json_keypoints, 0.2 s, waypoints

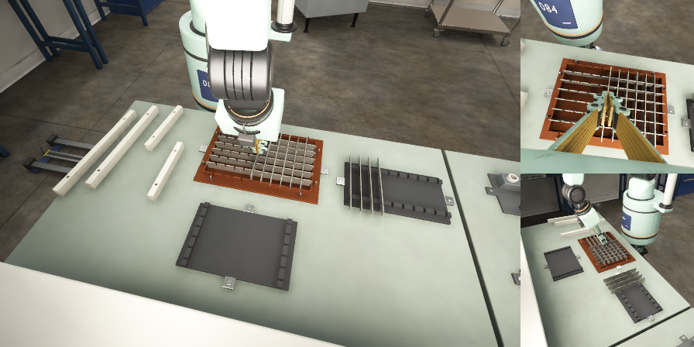R 423 218 60, -43 0 -90, -1 100 0, 1. Camera 909 310 581, -60 -10 -79, -20 98 3
{"arm": {"points": [474.4, 218.6, 169.0, 423.3, 207.9, 60.4, 423.2, 229.0, 60.5]}}

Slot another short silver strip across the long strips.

{"arm": {"points": [474.2, 218.6, 164.5, 423.3, 208.5, 55.9, 423.2, 228.5, 55.9]}}
